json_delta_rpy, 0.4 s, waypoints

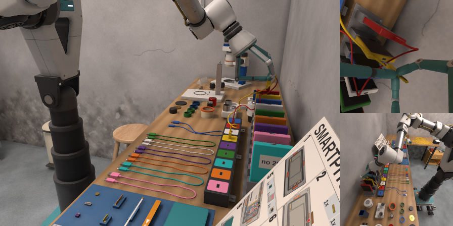R 736 94 197, 65 -4 -76, 76 -7 65, 1, tips 0 -6 163, 7 2 168, -7 2 168. Base. Camera 611 -766 409, -23 90 -36, 97 25 -1

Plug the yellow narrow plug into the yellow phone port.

{"arm": {"position": {"x": 0.1, "y": -0.3, "z": -1.9}, "rotation": {"roll": 0.1, "pitch": 0.0, "yaw": 0.0}, "grip": 0.00, "thumb": {"thumb_x": 0.0, "thumb_y": 4.4, "thumb_z": -1.5}, "index": {"index_x": -13.9, "index_y": -6.0, "index_z": -9.2}, "middle": {"middle_x": 12.9, "middle_y": -5.9, "middle_z": -8.6}}, "base": {"forward": 0.0, "left": 0.1, "turn_left": 0.0}}
